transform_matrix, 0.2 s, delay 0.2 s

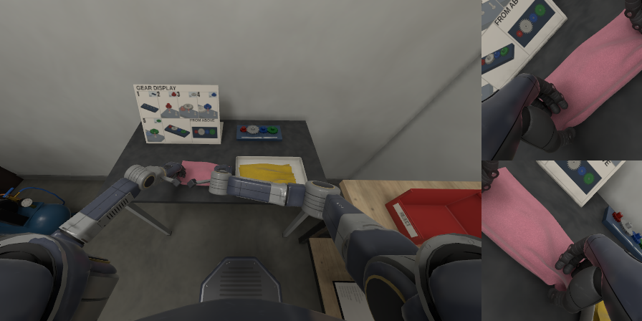R 479 92 16, 4 -1 -100, 99 11 4, 31, tips 15 23 124, 21 68 126, 4 69 125, -13 68 122, -28 71 109. L 491 284 15, 2 -1 -100, -97 24 -3, 30, tips 15 -24 124, 21 -69 125, 4 -69 125, -13 -69 121, -28 -71 109. Base. Head 0 53. Camera 107 2 668, 61 0 -80, 0 -100 0
right matrix: -0.107 0.994 0.037 0.479 0.994 0.107 -0.006 0.092 -0.010 0.036 -0.999 0.016; gripper: 0.031; thumb: 0.015 0.023 0.124; index: 0.021 0.068 0.126; middle: 0.004 0.069 0.125; ring: -0.013 0.068 0.122; little: -0.028 0.071 0.109
left matrix: -0.237 -0.971 0.025 0.491 -0.972 0.237 -0.008 0.284 0.002 -0.026 -1.000 0.015; gripper: 0.030; thumb: 0.015 -0.024 0.124; index: 0.021 -0.069 0.125; middle: 0.004 -0.069 0.125; ring: -0.013 -0.069 0.121; little: -0.028 -0.071 0.109
base: 0.000 0.000 0.000
head: 0.001 0.919

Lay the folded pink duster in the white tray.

right matrix: -0.106 0.994 0.038 0.487 0.994 0.107 -0.007 0.092 -0.011 0.037 -0.999 0.015; gripper: 0.015; thumb: 0.015 0.030 0.125; index: 0.021 0.058 0.125; middle: 0.004 0.061 0.125; ring: -0.013 0.058 0.122; little: -0.028 0.063 0.109
left matrix: -0.236 -0.971 0.023 0.498 -0.972 0.236 -0.006 0.285 0.000 -0.024 -1.000 0.014; gripper: 0.018; thumb: 0.015 -0.029 0.124; index: 0.021 -0.060 0.125; middle: 0.004 -0.062 0.125; ring: -0.013 -0.061 0.121; little: -0.028 -0.062 0.109
